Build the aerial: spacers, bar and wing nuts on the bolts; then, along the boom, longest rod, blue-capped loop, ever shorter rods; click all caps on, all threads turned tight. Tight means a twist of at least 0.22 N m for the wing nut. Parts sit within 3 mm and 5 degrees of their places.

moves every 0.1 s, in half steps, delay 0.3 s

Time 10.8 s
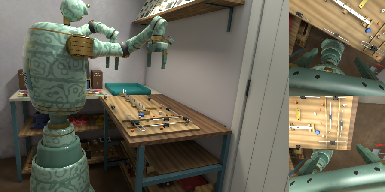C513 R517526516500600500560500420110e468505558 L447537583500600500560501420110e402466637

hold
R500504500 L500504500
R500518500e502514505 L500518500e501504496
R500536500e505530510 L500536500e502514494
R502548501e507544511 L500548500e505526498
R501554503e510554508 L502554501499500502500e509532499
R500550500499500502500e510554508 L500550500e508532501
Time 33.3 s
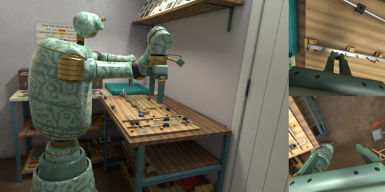C513 R513549430500600500521500402110e494528492 L473580667500600500535499407014e404522647

L462516560
L473516543
L482512530
L492506516
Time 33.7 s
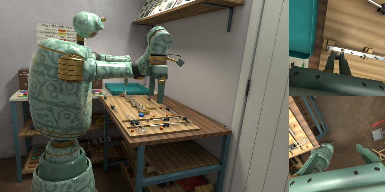C513 R513549430500600500521500402110e494528492 L462582684500600499537499407014e400524647

L496500505500498500500
hold
hold
L498500499
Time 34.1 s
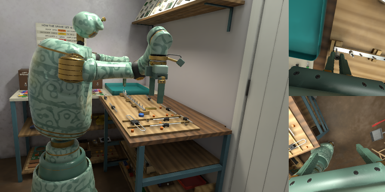C513 R513549430500600500521500402110e494528492 L459585690500600500537500407014e401524647

L496504499
L495506496
L495508496
L495508496
L494508498
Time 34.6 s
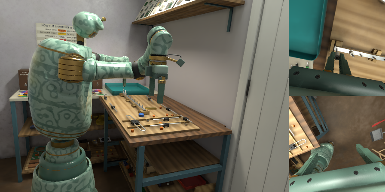C513 R513549430500600500521500402110e494528492 L459585689500600500537500407014e400525647

L494508498
L496510499
L498510499
L501510498
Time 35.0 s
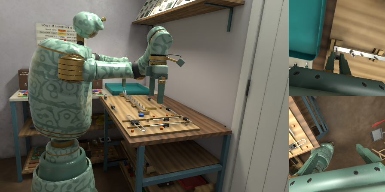C513 R513549430500600500521500402110e494528492 L458587689500600500537500407014e399525647

L501508498
L498508499
L498510499
L498510499
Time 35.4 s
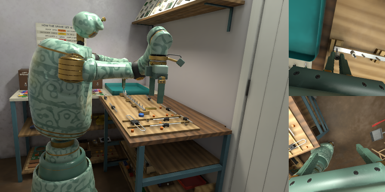C513 R513549430500600500521500402110e494528492 L457589689500600500537500407014e399526647

L500510500
L500510500
L498510499
L498510499
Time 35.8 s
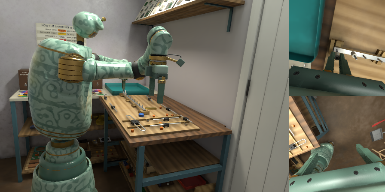C513 R513549430500600500521500402110e494528492 L457592689500600500537500407014e399526647

L498510499
L500510500
L500510500
L500508500
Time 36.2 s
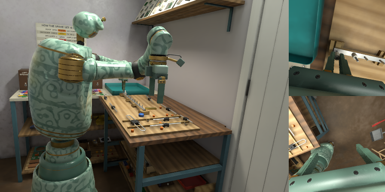C513 R513549430500600500521500402110e494528492 L457594689500600500537500407014e399526647

L498508499
L499510497
L501510498
L500510500
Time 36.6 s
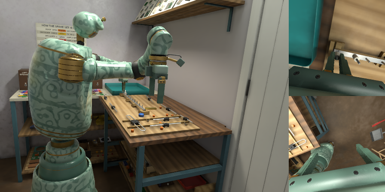C513 R513549430500600500521500402110e494528492 L457597689500600500537500407014e400526647

L498508499
L498504499
hold
hold
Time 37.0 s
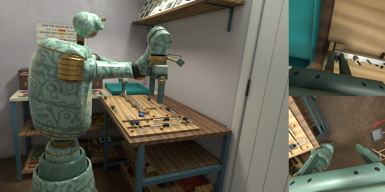C513 R513549430500600500521500402110e494528492 L458599689500600500537500407014e401527647

L498502499500500500511
hold
hold
hold
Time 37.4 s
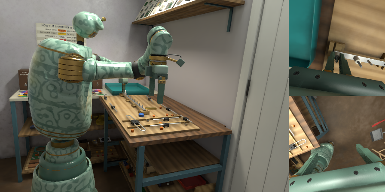C513 R513549430500600500521500402110e494528492 L457599689500600500537500407014e401527647

L500488500
L500470500
L502452494500506500500
L508436484500514500500
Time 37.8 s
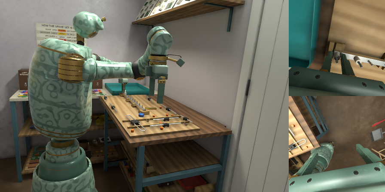C513 R513549430500600500521500402110e494528492 L457600689500600500537500407025e401527647

L521442467500522500540
L533464446499530502540
L543484431499536502540
L547492426500538500533e516490502
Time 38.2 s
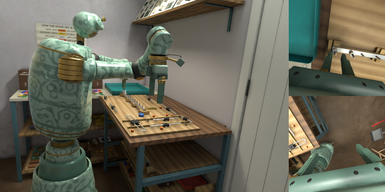C513 R513549430500600500521500402110e494528492 L459589686500600500531500405028e398526647

L545494425498538499500e519488501
L545494425498536499500e525488501
L545496427500536500500e530490501
L547494426500538500500e535488498
